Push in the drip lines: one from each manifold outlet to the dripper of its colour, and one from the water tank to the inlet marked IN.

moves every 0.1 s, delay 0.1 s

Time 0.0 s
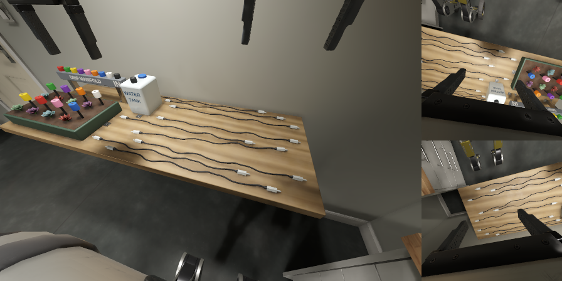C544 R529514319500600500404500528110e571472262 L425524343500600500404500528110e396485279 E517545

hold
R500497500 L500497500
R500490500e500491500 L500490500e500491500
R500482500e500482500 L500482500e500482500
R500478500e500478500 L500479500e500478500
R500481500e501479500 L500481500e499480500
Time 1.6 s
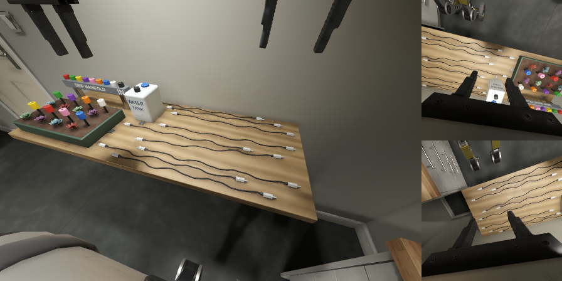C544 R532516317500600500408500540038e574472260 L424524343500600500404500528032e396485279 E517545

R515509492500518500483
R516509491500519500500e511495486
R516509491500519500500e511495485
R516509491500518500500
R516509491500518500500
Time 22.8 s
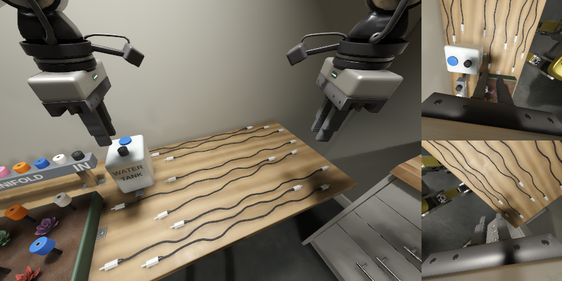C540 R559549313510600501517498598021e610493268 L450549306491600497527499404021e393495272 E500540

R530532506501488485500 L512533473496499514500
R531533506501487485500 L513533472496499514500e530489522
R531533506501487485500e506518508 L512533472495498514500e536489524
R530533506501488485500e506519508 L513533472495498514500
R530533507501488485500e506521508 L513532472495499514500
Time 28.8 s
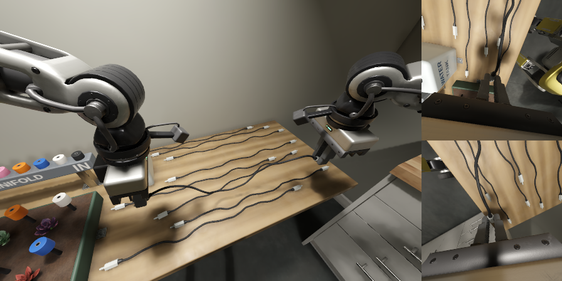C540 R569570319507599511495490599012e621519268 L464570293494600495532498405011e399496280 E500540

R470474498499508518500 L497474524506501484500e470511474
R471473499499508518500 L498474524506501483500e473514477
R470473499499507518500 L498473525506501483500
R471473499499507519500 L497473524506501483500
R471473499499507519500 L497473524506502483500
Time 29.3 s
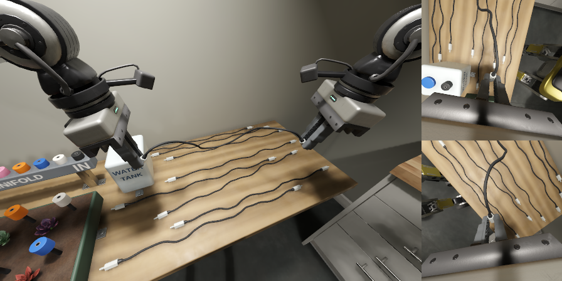C540 R553555318476596510512493599012e621517268 L462555306525597506529498404011e385503268 E500540

R471473500499507518500 L498473524505502484500
R473474500500507516500 L498474522505501485500
R477477500500506515500 L498477519505501486500
R483483499500504511500 L498483514504501490500
R490490500500503507500 L499490509502500494500
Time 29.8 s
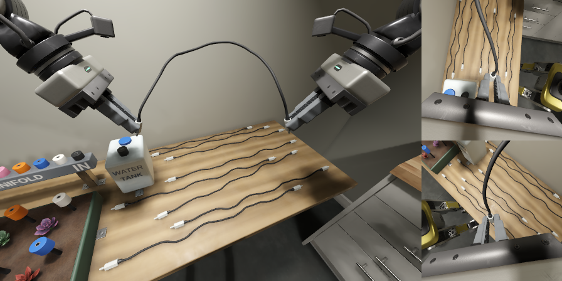C540 R540542318451586514525499597012e621516268 L461543317549586513526500404011e380509264 E500540

R495496500 L500496504501500497500
R499499500500500501500
hold
hold
hold
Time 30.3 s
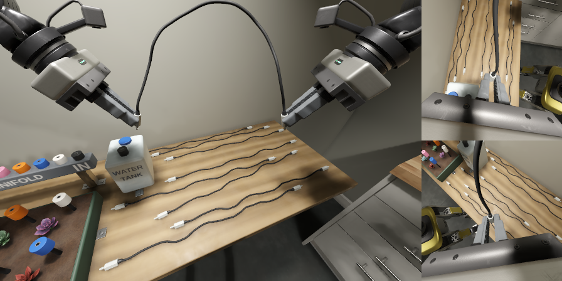C540 R539541318449585514526500597012e621517268 L461541318551585514526500404011e380510263 E500540

R500500500
hold
B500500501
B500500505
B500500513
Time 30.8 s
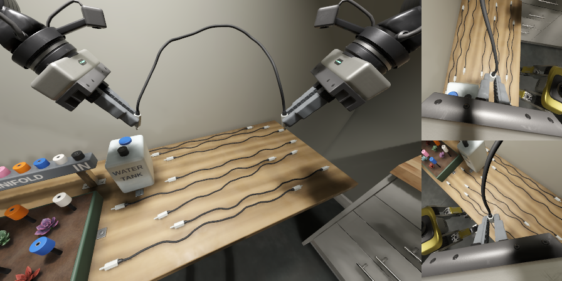C540 R539541318449585514526500597012e621517268 L461542318551585514526500404011e380510263 E500540

B500500522
R499500500 L499500500 B500500531
B500500539
B500500546
B500500553
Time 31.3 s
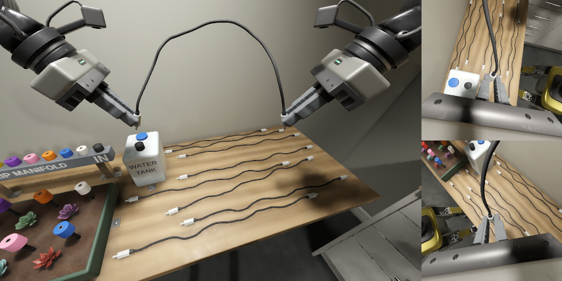C540 R539541318449585514526500597012e621516268 L461541318551585514526500404011e380510263 E500540

B500500559
R499500500 L499500500 B500500565
B500500570
B500500575
B500500578
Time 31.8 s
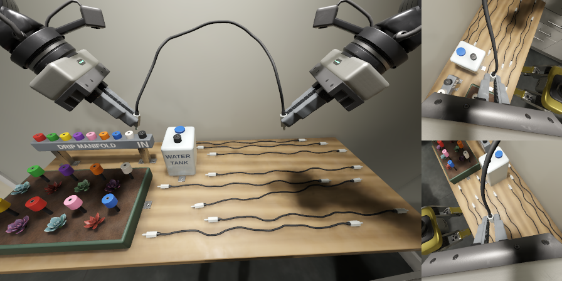C540 R538541318449585514526500597012e621516268 L461542318551585514526500404011e380510263 E500540

B500500581
B500500583
B500500584
B500500584
B500500583
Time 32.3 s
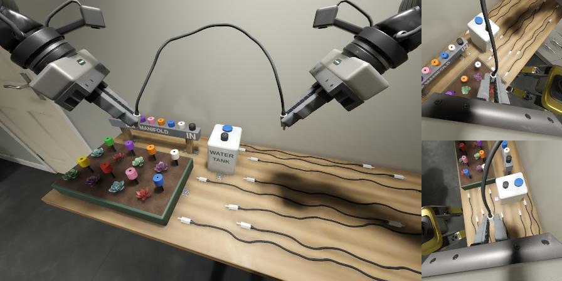C540 R538541318449585514526500597012e621516268 L461542318551585514526500404011e380510263 E500540

B500500581
B500500578
B500500575
B500500572
B500500567
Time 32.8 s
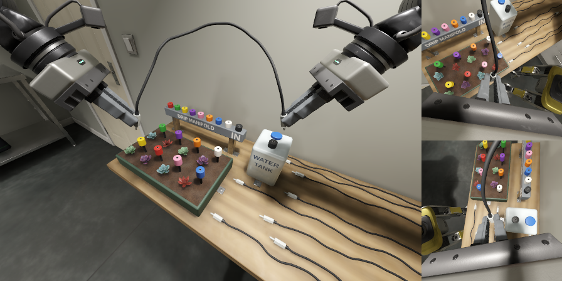C540 R538541318449585514526500597012e621516268 L461541318551585514526500404011e380510263 E500540

B500500561
B500500554
B500500547
B500500540
R501500500 L501500500 B500500532
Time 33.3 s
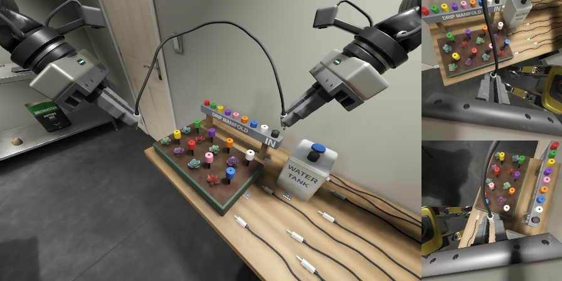C540 R538541318449585514526500597012e621516268 L461542318551585514526500404011e380510263 E500540

B500500524
B500500516
R501500500 L501500500
hold
hold
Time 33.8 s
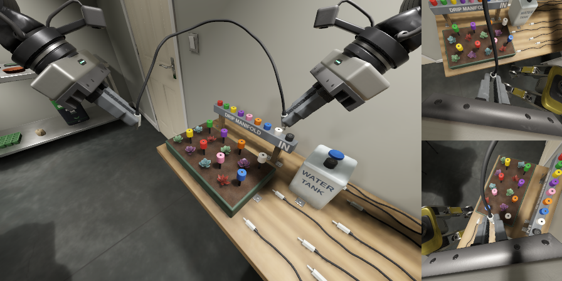C540 R539541318449585514526500597012e621517268 L461542318551585514526500404011e380510263 E500540

hold
hold
R498501506500502500500 L501501502
R496502513501504501500 L504503504501499499500
R492505525502508502500 L507507507501497497500
R489506535503513504500 L510510510501496496500
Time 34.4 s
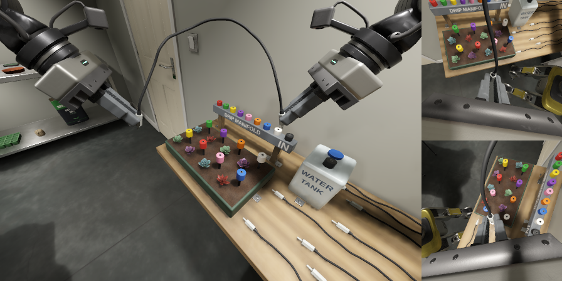C540 R538542322449584517530499595012e619516270 L462542319552584515527501404011e380510264 E500540

R486507544504516504500 L512512513502496495500
R485509549504517504500 L514513514503496495500
R484509551505518505500e482496523 L514513514503495494500
R484509552505518505500e480495523 L514513514502495494500
R485508552505518505500e477495524 L513513514502495494500
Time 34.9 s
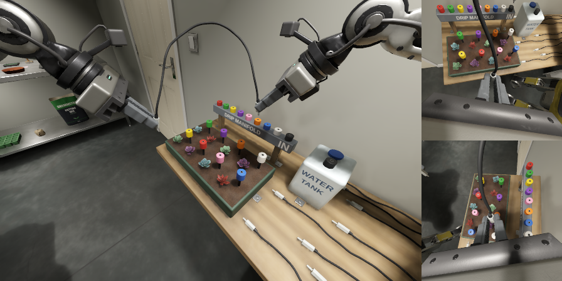C540 R531546344450579535554497584012e613515279 L468548325557579522535501406011e381512267 E500540

R485508551505518505500 L513513515503495495500
R485508551505518505500 L514513515503495495500
R485509551505518504500 L514513515502495494500
R486510550504518504500 L513514515502495494500
R486511548504517504500 L512515514502496495500
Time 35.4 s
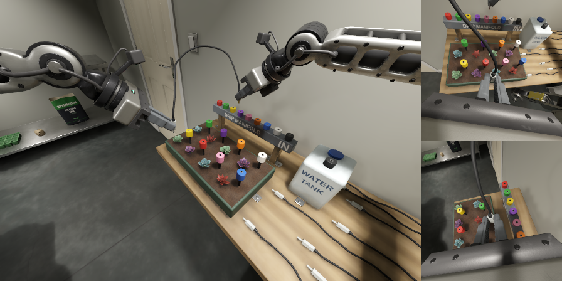C540 R522551374460571558580497560012e596515295 L476556334563571531544501410011e384514274 E500540

R487513545504515504500 L512517512502496496500
R489516542504513503500 L511520512502496496500e507502511
R490517537503510503500 L510521510502497497500e508501511
R491516531502508502500 L508519509501498498500e507501510
R494512522502506502500 L506514506501499498500
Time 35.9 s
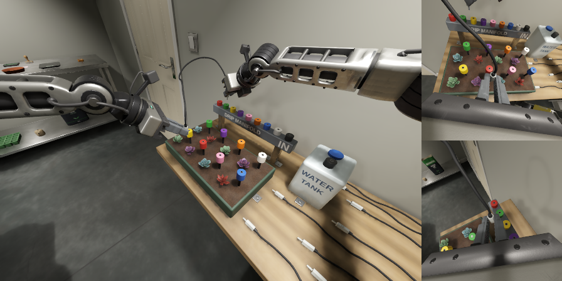C540 R516558394470566569591499541012e581519303 L482565340566566537549500413011e388515279 E500540

R497507513502504501500 L503508504501499499500
R499503506 L502503501
hold
L500500500
hold
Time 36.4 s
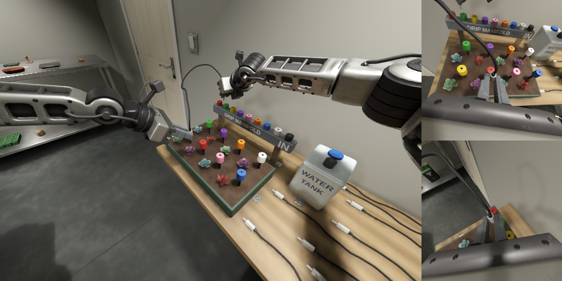C540 R514562401473564572594500535012e575522306 L484569342566564539551500414011e390516281 E500540

hold
hold
hold
R499502504 L503502502
R498505508 L507504504
